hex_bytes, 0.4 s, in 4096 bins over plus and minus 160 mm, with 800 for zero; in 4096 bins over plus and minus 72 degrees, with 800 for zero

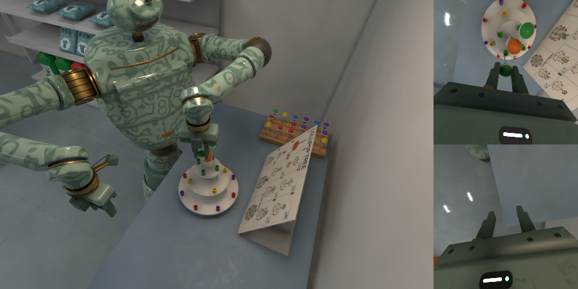R -307 610 306, 1 100 1, 93 0 -36, 45. L -45 600 495, 2 100 -3, 99 -3 -16, 25. Base. Camera 892, 1 74 67, 100 -1 0

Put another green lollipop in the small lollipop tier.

80080080080080080096281282D8707F4807800CB6800800800
